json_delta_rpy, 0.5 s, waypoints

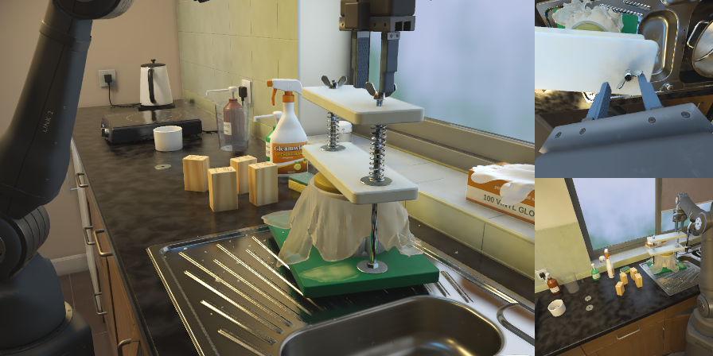R 375 -470 340, 0 0 -100, -42 -91 0, 48. Camera -343 -794 437, 77 56 -30, 58 -81 -2

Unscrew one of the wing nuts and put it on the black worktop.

{"arm": {"position": {"x": 2.0, "y": -11.1, "z": -10.9}, "rotation": {"roll": 0.0, "pitch": 0.1, "yaw": -1.4}}}
